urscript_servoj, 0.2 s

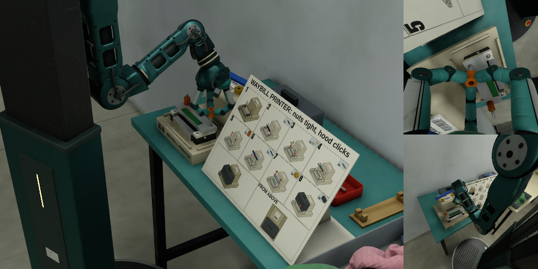R joints 20 -6 123 -32 -95 -130, 325 -147 125, -1 3 -100, -19 98 3, 15, tips 0 -15 135, 14 8 135, -14 8 136. Torso joints 757. Base. Camera -841 -956 994, 68 49 -55, 59 -81 0
servoj([0.3486, -0.1016, 2.1495, -0.5621, -1.6502, -2.2775])
rq_move(230)
set_thumb([0.000, -0.015, 0.135])
set_index([0.014, 0.008, 0.135])
set_middle([-0.014, 0.008, 0.136])
set_torso([0.757])
set_base([0.000, 0.000, 0.0000])

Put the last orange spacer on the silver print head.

servoj([0.3485, -0.1078, 2.1343, -0.5616, -1.6313, -2.2648])
rq_move(255)
set_thumb([0.000, -0.012, 0.133])
set_index([0.009, 0.003, 0.130])
set_middle([-0.008, 0.002, 0.131])
